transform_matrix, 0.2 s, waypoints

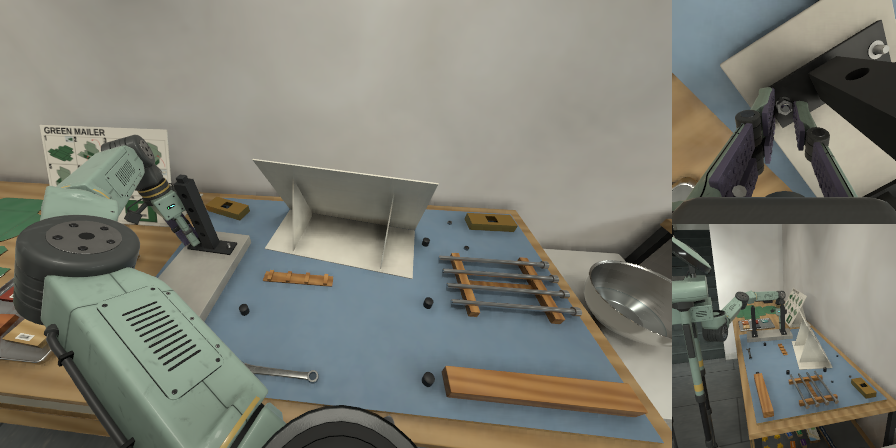R 728 416 69, -2 -18 -98, -60 -78 16, 17. Base. Camera 240 3 557, 75 3 -66, 3 -100 0
matrix: 0.796 -0.605 -0.024 0.728 -0.598 -0.780 -0.183 0.416 0.092 0.160 -0.983 0.069; gripper: 0.017
base: 0.000 0.000 0.000

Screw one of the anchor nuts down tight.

matrix: 0.665 -0.747 -0.025 0.728 -0.738 -0.651 -0.177 0.417 0.116 0.137 -0.984 0.069; gripper: 0.012
